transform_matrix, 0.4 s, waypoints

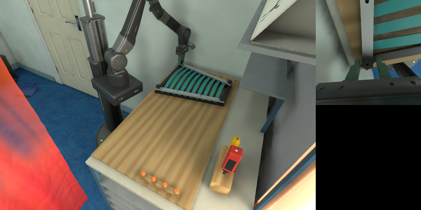R 226 465 62, 0 1 -100, 18 -98 -1, 38. Base. Camera 1010 -538 745, -53 52 -67, 69 72 1
matrix: 0.984 0.178 -0.001 0.226 0.178 -0.984 0.007 0.465 0.000 -0.007 -1.000 0.062; gripper: 0.038
base: 0.000 0.000 0.000

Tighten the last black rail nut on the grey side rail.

matrix: 0.562 0.827 0.001 0.226 0.827 -0.562 0.002 0.466 0.002 0.000 -1.000 0.062; gripper: 0.000
